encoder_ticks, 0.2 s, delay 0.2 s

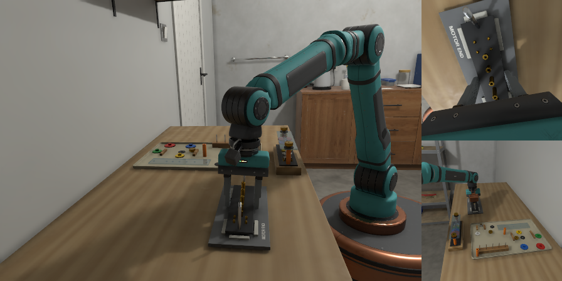R joints -34 21 86 0 68 140, 738 453 831, 6 4 -100, 96 -27 5, 55. Camera 871 1058 1160, -10 -96 -27, -99 12 -5
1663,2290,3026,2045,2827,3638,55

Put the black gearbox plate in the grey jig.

1662,2290,3030,2045,2822,3640,45
